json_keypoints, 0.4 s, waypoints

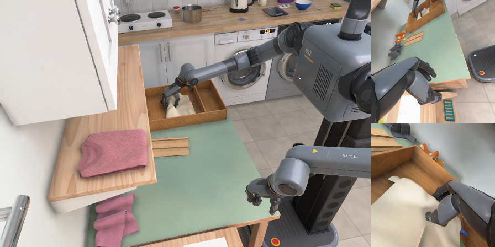R 609 -462 847, 2 0 -100, 100 1 2, 27, tips 19 27 123, 25 68 124, 6 72 124, -15 73 121. L 393 296 962, -10 19 -98, -43 88 21, 43, tips 17 -17 124, 26 -77 125, 6 -76 125, -13 -40 67. Base. Camera 680 720 1699, -9 -76 -64, -99 16 -5
{"right": {"points": [606.6, -462.6, 966.6, 585.4, -462.7, 846.2, 632.4, -462.2, 847.1], "thumb": [19.2, 26.7, 122.8], "index": [25.5, 68.4, 123.8], "middle": [5.6, 72.0, 123.8], "ring": [-14.9, 73.0, 120.6]}, "left": {"points": [404.6, 273.7, 1079.5, 379.6, 323.6, 968.8, 406.6, 268.4, 955.6], "thumb": [16.7, -17.1, 123.7], "index": [26.2, -76.5, 125.0], "middle": [5.6, -76.2, 124.9], "ring": [-13.1, -40.2, 66.8]}, "base": [0.0, 0.0, 0.000]}

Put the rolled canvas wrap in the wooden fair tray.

{"right": {"points": [606.7, -458.3, 985.2, 591.2, -458.5, 864.9, 627.3, -458.0, 865.7], "thumb": [18.1, 34.3, 121.0], "index": [25.5, 64.5, 123.9], "middle": [5.6, 69.2, 123.1], "ring": [-15.0, 72.6, 121.0]}, "left": {"points": [404.5, 273.9, 1079.6, 379.5, 323.6, 968.7, 406.4, 268.7, 955.7], "thumb": [16.8, -16.8, 123.7], "index": [26.0, -77.0, 124.9], "middle": [5.6, -76.1, 125.0], "ring": [-13.2, -40.0, 66.7]}}
